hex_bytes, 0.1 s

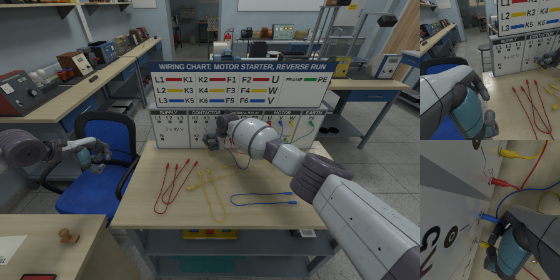R -26 645 787, -79 50 35, 53 85 -2, 0, tips 23 44 134, 27 68 137, 9 56 78. L -398 496 484, 42 91 4, 8 1 -100, 12, tips 24 -35 133, 26 -81 135, 9 -54 93. Base. Head 0 38. Camera 1521, 0 62 79, 100 0 0

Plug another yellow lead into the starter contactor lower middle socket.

7F88037FC800800800FF57FA7D381A7F882681A800800800800800800800800800E4A800800800800800800800800800800800800800800
